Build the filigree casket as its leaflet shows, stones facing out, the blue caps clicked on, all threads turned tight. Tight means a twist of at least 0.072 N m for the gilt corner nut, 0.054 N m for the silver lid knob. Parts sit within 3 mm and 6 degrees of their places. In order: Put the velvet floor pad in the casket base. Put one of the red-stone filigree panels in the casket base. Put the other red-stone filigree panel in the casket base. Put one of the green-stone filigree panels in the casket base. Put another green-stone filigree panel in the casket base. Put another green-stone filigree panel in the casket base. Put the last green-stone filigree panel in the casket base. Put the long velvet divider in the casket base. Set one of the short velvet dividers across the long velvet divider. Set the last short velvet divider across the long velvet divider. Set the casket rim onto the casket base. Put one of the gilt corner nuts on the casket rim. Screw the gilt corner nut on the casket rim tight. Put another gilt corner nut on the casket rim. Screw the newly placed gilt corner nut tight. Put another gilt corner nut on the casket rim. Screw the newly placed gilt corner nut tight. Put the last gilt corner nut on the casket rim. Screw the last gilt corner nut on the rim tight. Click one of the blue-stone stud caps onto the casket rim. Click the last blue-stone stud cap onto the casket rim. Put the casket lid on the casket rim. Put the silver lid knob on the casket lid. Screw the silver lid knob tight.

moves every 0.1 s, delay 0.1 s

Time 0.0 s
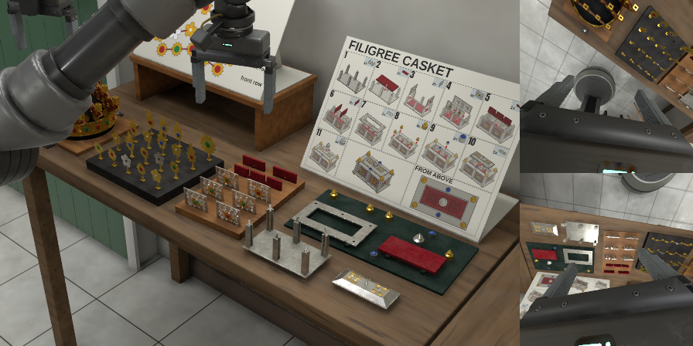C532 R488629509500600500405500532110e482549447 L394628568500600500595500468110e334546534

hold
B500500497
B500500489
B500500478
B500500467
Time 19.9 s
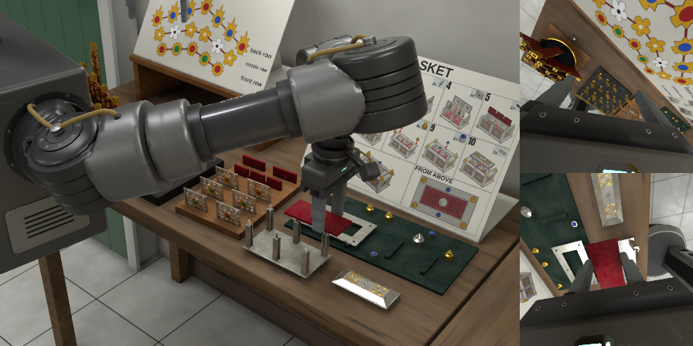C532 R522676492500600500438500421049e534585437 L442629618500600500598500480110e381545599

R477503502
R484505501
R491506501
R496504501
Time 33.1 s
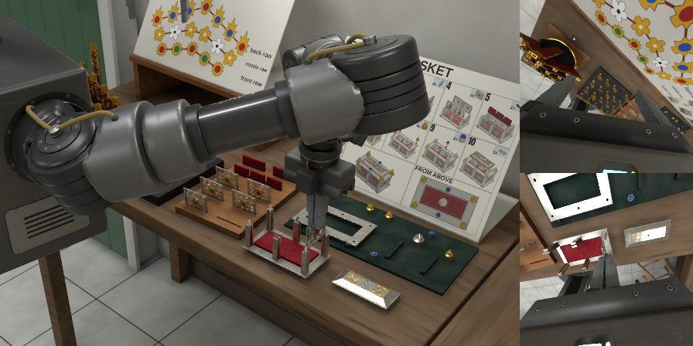C532 R523674487500600500579500438001e533583431 L442629618500600500598500480110e381545599

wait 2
R500497500
R500495500
R500497500
R500500499
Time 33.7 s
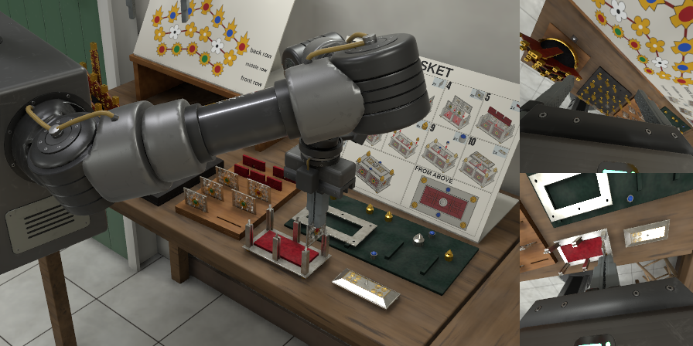C532 R523673487500600500579500438001e533582431 L442629618500600500598500480110e381545599

hold
R500501500
hold
hold
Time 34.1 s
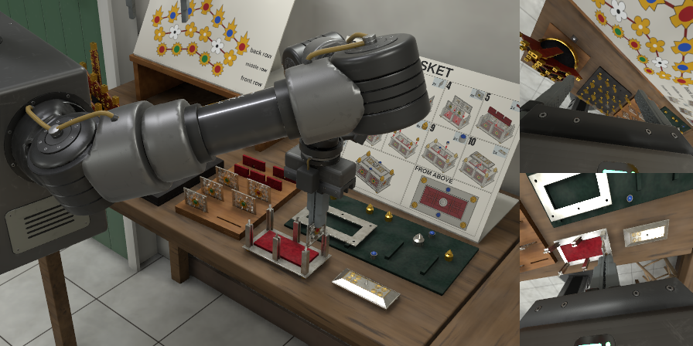C532 R523673487500600500579500438001e533582431 L442629618500600500598500480110e381545599

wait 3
R500501500
R500503499
R500504499
R500505500
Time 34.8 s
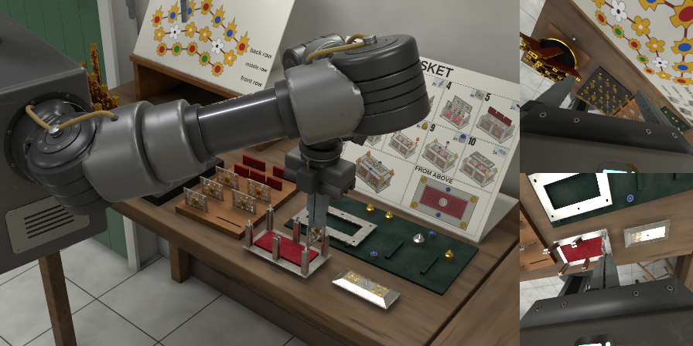C532 R523674487500600500579500438001e533583431 L442629618500600500598500480110e381545599

R500505500
R500505500
R500505500
R500506500
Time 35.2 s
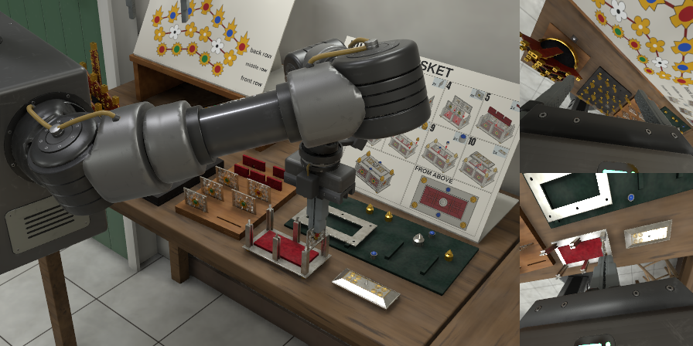C532 R523676487500600500579500438001e534585431 L442629618500600500598500480110e381545599

R500506500
R500505500
R500505500
R500505500
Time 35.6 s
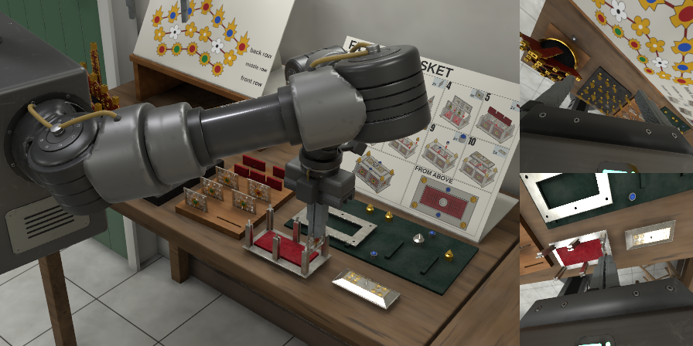C532 R523679487500600500579500438001e534586432 L442629618500600500598500480110e381545599

R500505500
R500506500
R500506500
R500505500
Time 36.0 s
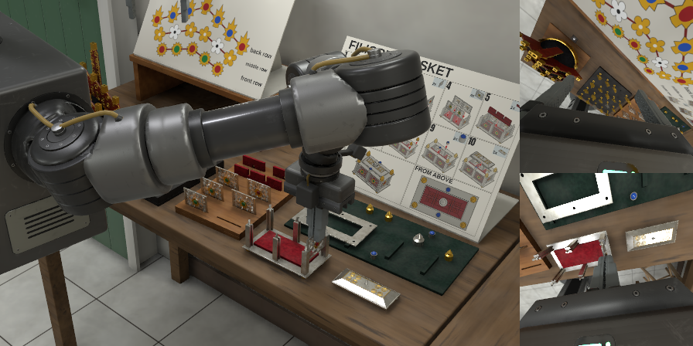C532 R523681487500600500579500438001e535588432 L442629618500600500598500480110e381545599

R500505500
R500505500
R500505500
R500506500
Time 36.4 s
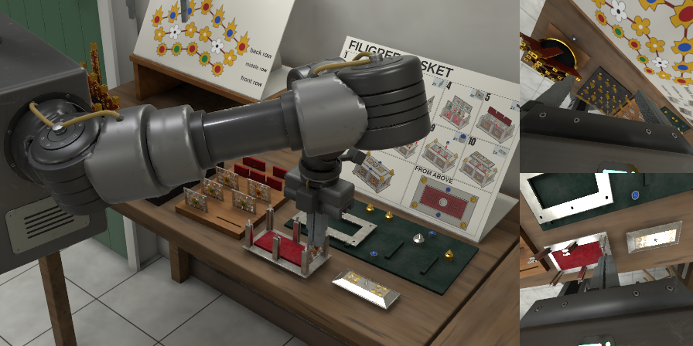C532 R523684487500600500579500438001e535590433 L442629618500600500598500480110e381545599

R500506500
R500504500
R500503500500500500515
hold
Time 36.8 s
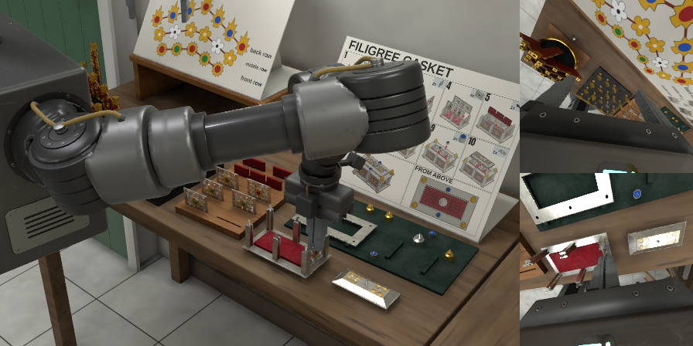C532 R523686487500600500579500438001e535591433 L442629618500600500598500480110e381545599

hold
hold
hold
R499500499
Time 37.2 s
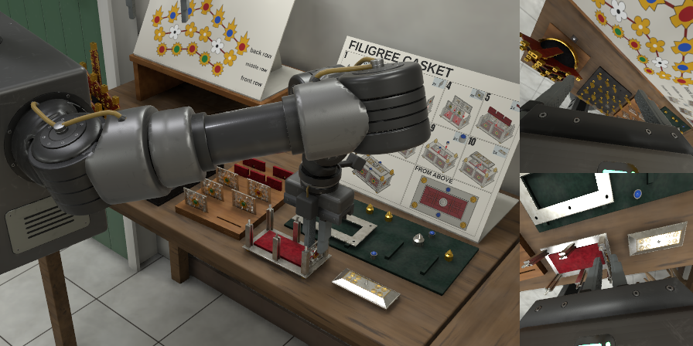C532 R523686487500600500579500438016e535591433 L442629618500600500598500480110e381545599

hold
hold
hold
R500495500
R500490500500499500508
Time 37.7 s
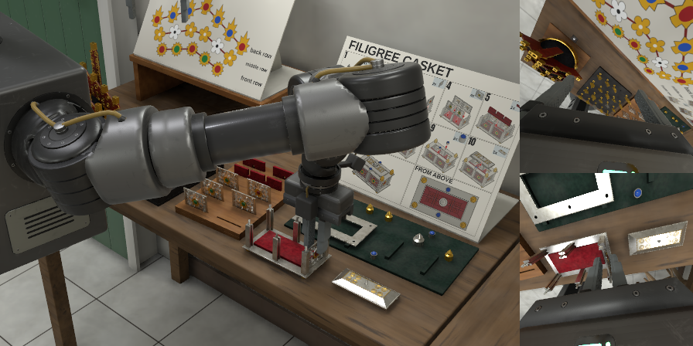C532 R523686486500600500579500438016e535591433 L442629618500600500598500480110e381545599

R499483502500498500500
R497479505500495500500
R494482512500490500500e496485510
R492489518500485500500e496487518
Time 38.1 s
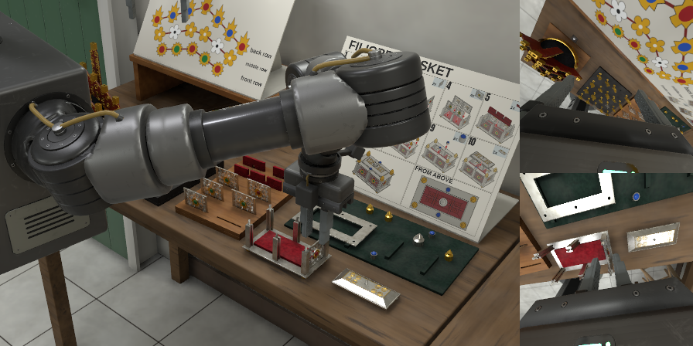C532 R522679488500600500582500443024e534586434 L442629618500600500598500480110e381545599

R489496524500478500500
R485499530500472500500
R481500537500465500500
R479500543500460500500
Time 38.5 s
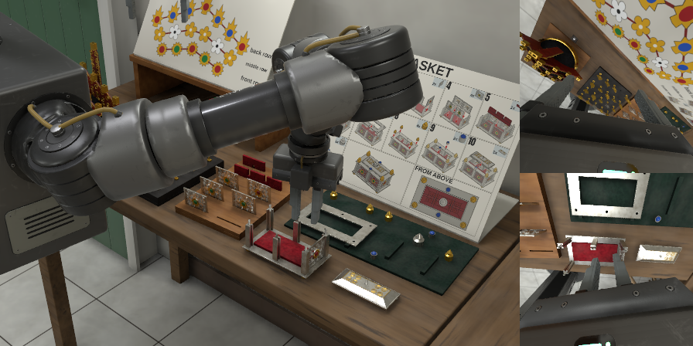C532 R517677499500600500597500475024e532583448 L443629618500600500598500480110e381545599

R477500548500457500500e485494552
R475500550500455500500
R477499547500457500500
R479499542500461500500
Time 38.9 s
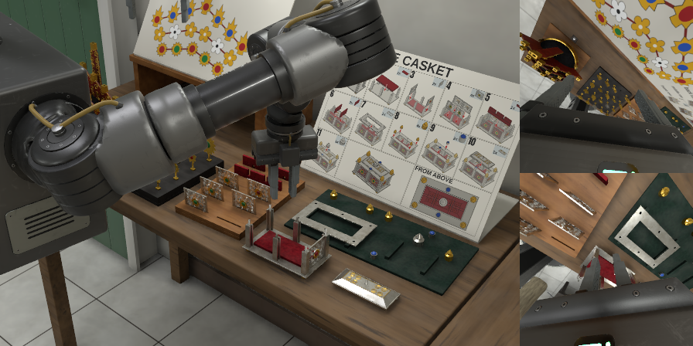C532 R506677522500600500589500545024e525581470 L442629618500600500598500480110e381545599

R483500534501468500500
R487501527501474500500
R490506520500480500500
R493510514500487500500
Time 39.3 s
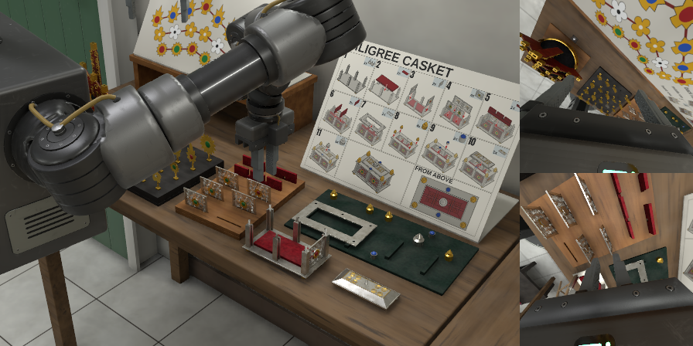C532 R500677534500600500566500575024e518581482 L442629618500600500598500480110e381545599

R496510508500493500500
R499508504501497500500
R500504501501499500500
hold
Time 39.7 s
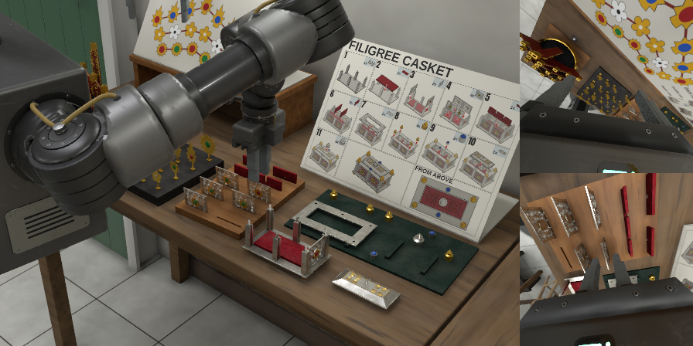C532 R499681537500600500558500581024e517584485 L442629618500600500598500480110e381545599

hold
R500500500
hold
hold
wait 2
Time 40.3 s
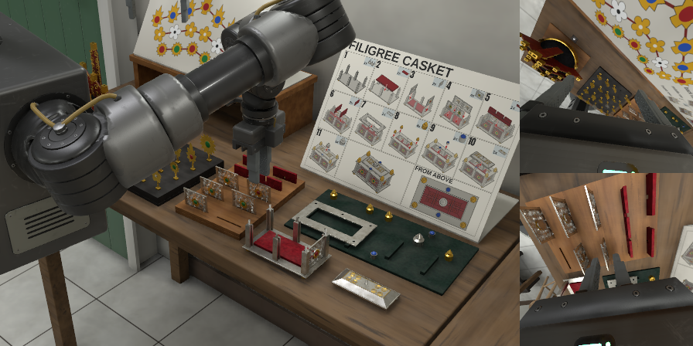C532 R499681537500600500558500581024e517584485 L442629618500600500598500480110e381545599

R500503500
R500506500
R500509500
R500509500
R500509500
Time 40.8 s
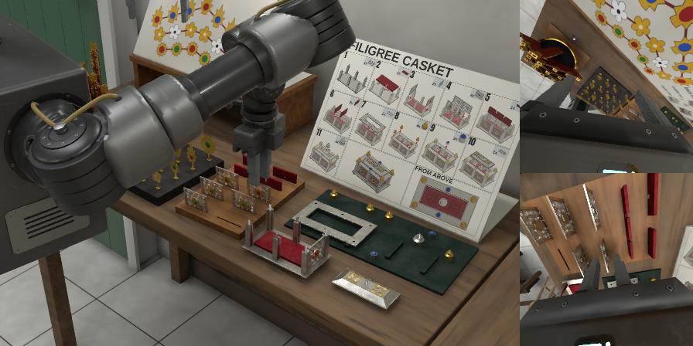C532 R499685537500600500558500581024e517586486 L442629618500600500598500480110e381545599

R500507500
R500504499
hold
R500500500
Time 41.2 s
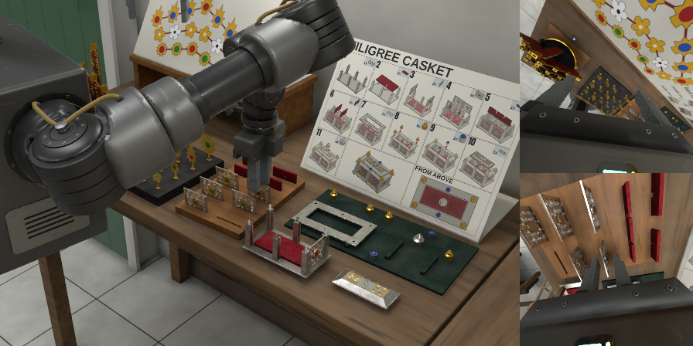C532 R499687537500600500558500581024e518588486 L442629618500600500598500480110e381545599

R500500500500500500476
hold
hold
hold
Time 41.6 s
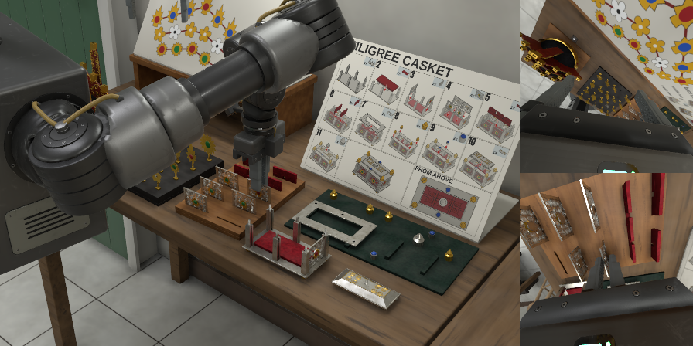C532 R499687537500600500558500581002e518588486 L442629618500600500598500480110e381545599

hold
hold
R500495500
R500489500
R500478498500503500500
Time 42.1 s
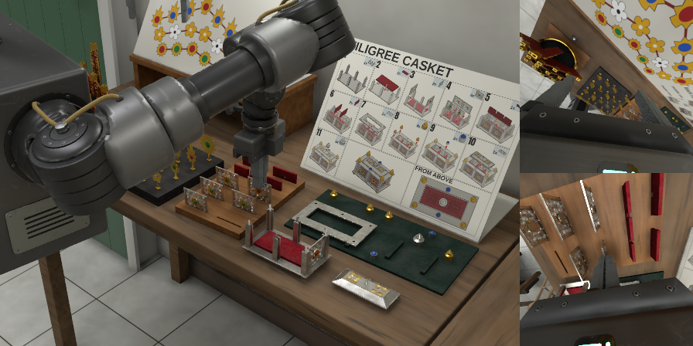C532 R499684537500600500558500581001e517586485 L442629618500600500598500480110e381545599

R500470496500506500500e498477491
R500467492500511500500
R500469489500516500500
R500477484500523500500
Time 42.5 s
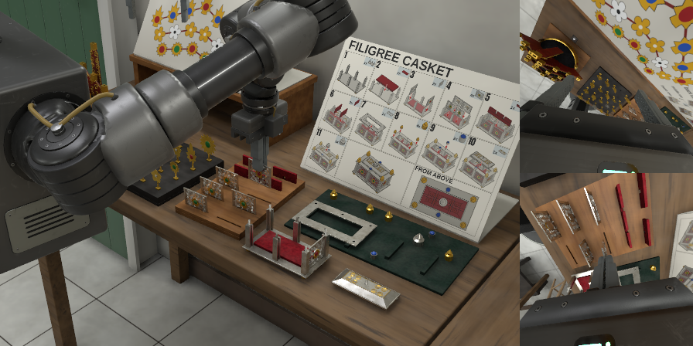C532 R499671534500600500570500571001e517577480 L442629618500600500598500480110e381545599

R500487481500529501500
R500495476499535501500
R500498472499540500500
R500500470500544500500e511501477
